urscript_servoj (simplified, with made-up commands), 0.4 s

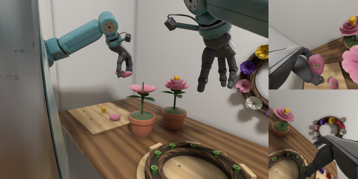R joints 70 11 -63 98 30 -101 66, 519 -9 245, 0 0 -100, 100 0 0, 96, tips 15 -12 123, 21 106 124, 4 106 125. L joints 34 51 -17 114 30 -98 54, 491 396 224, 0 0 -100, -85 -53 0, 73, tips 15 -3 124, 24 -93 126, 6 -90 125. Torso joints 366. Base. Camera 109 -232 327, 56 80 -23, 82 -57 3
right: servoj([1.2200, 0.1873, -1.1074, 1.7108, 0.5274, -1.7571, 1.1476])
right: rq_move(0)
right: set_thumb([0.015, -0.012, 0.123])
right: set_index([0.021, 0.106, 0.124])
right: set_middle([0.004, 0.106, 0.125])
left: servoj([0.5951, 0.8979, -0.3003, 1.9933, 0.5294, -1.7173, 0.9488])
left: rq_move(61)
left: set_thumb([0.015, -0.003, 0.124])
left: set_index([0.024, -0.093, 0.126])
left: set_middle([0.006, -0.090, 0.125])
set_torso([0.366])
set_base([0.000, 0.000, 0.0000])

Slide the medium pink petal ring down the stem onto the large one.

left: servoj([0.7825, 0.6745, -0.4922, 2.0620, 0.4006, -1.9725, 1.0626])
left: rq_move(65)
left: set_thumb([0.015, -0.004, 0.124])
left: set_index([0.024, -0.092, 0.126])
